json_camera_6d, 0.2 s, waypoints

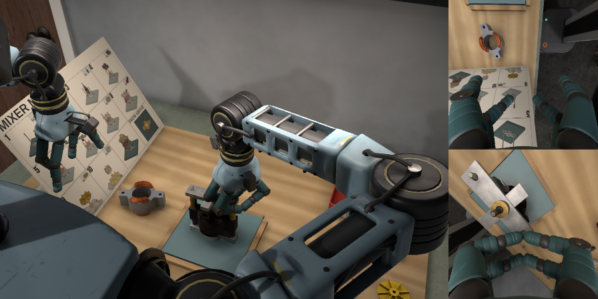R 24 115 856, 1 77 64, 87 -32 37, 1, tips 19 -8 108, 19 9 108, -19 6 108, -19 -6 108. L -306 26 869, 2 77 63, -39 59 -71, 112, tips 19 64 132, 19 -71 129, -19 -24 131, -19 24 131. Base. Camera 780, -1 -77 -64
{"right": {"position": [0.024, 0.115, 0.856], "rotation": [-0.495, -0.551, 0.672, 0.869, -0.325, 0.373], "gripper": 0.001, "thumb": [0.019, -0.008, 0.108], "index": [0.019, 0.009, 0.108], "middle": [-0.019, 0.006, 0.108], "ring": [-0.019, -0.006, 0.108]}, "left": {"position": [-0.306, 0.026, 0.869], "rotation": [0.919, 0.233, -0.318, -0.394, 0.589, -0.706], "gripper": 0.112, "thumb": [0.019, 0.064, 0.132], "index": [0.019, -0.071, 0.129], "middle": [-0.019, -0.024, 0.131], "ring": [-0.019, 0.024, 0.131]}, "base": [0.000, 0.000, 0.000]}

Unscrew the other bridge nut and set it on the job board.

{"right": {"position": [0.032, 0.110, 0.864], "rotation": [-0.914, -0.251, 0.318, 0.404, -0.586, 0.702], "gripper": 0.000, "thumb": [0.019, -0.004, 0.106], "index": [0.019, 0.002, 0.104], "middle": [-0.019, 0.001, 0.105], "ring": [-0.019, -0.001, 0.104]}, "left": {"position": [-0.306, 0.026, 0.870], "rotation": [0.919, 0.233, -0.318, -0.394, 0.588, -0.707], "gripper": 0.112, "thumb": [0.019, 0.064, 0.131], "index": [0.019, -0.071, 0.129], "middle": [-0.019, -0.024, 0.132], "ring": [-0.019, 0.024, 0.131]}, "base": [0.000, 0.000, 0.000]}
